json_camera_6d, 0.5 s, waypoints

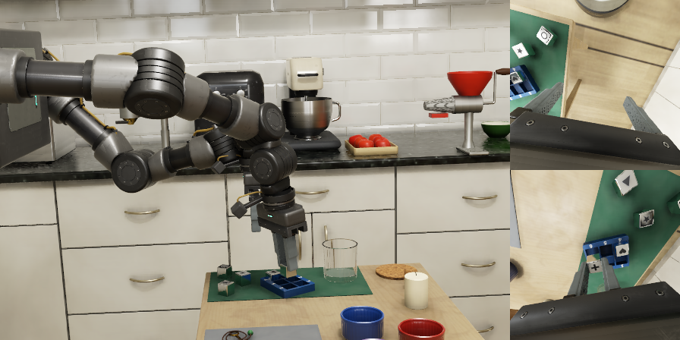R 66 187 1349, 14 96 24, -51 -13 85, 24. L 1 118 1573, 4 98 18, -2 -18 98, 110. Camera 496, -4 -98 -18
{"right": {"position": [0.066, 0.187, 1.349], "rotation": [-0.846, 0.245, -0.473, -0.513, -0.134, 0.848], "gripper": 0.024}, "left": {"position": [0.001, 0.118, 1.573], "rotation": [-0.999, 0.042, -0.015, -0.022, -0.181, 0.983], "gripper": 0.110}}

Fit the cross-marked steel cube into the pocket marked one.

{"right": {"position": [0.061, 0.174, 1.402], "rotation": [-0.847, 0.245, -0.472, -0.512, -0.139, 0.847], "gripper": 0.000}, "left": {"position": [0.001, 0.118, 1.573], "rotation": [-0.999, 0.042, -0.016, -0.023, -0.180, 0.983], "gripper": 0.110}}
